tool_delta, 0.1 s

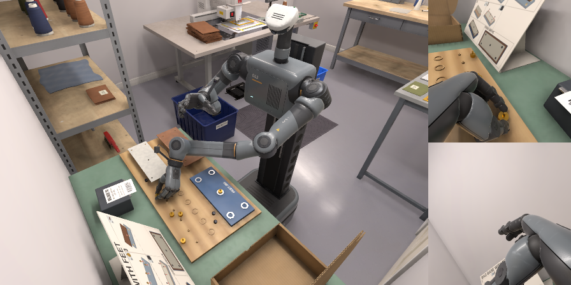R -58 525 778, 32 -4 -95, -89 -37 -28, 96, tips 17 -13 122, 29 106 123, 6 107 125, -18 107 121. L -238 857 645, -61 77 -18, -41 -11 91, 4, tips 15 -30 123, 24 -58 125, 6 -44 70, -13 -41 62. Base. Camera 884, -1 66 75, 100 1 0

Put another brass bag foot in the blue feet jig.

R500500500 L511502486500500500496t503490498i499510496m500500497r500500497 B500500500
